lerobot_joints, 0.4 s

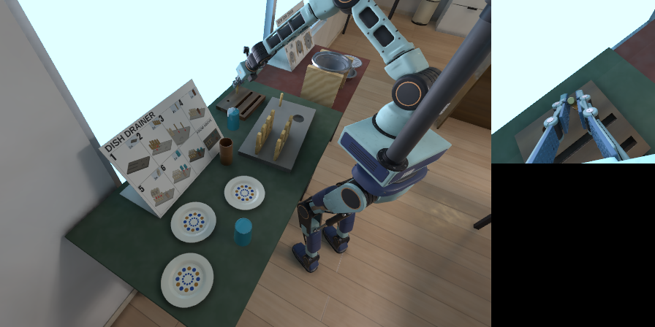R joints -6 59 31 87 85 -30 91, 689 273 78, 58 8 -81, 15 -99 1, 15. Torso joints 404. Base. Camera -308 780 796, 55 -33 -77, -46 -89 4
{"j1.pos": -6.2, "j2.pos": 59.4, "j3.pos": 30.8, "j4.pos": 87.1, "j5.pos": 84.8, "j6.pos": -29.9, "j7.pos": 90.9, "grip.pos": 11, "t1.pos": 403.9, "forward.pos": 0.0, "left.pos": 0.0, "turn_left.pos": 0.0}

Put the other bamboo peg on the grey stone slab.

{"j1.pos": -6.0, "j2.pos": 58.7, "j3.pos": 31.1, "j4.pos": 87.4, "j5.pos": 85.7, "j6.pos": -30.0, "j7.pos": 90.1, "grip.pos": 0, "t1.pos": 403.9, "forward.pos": 0.0, "left.pos": 0.0, "turn_left.pos": 0.0}
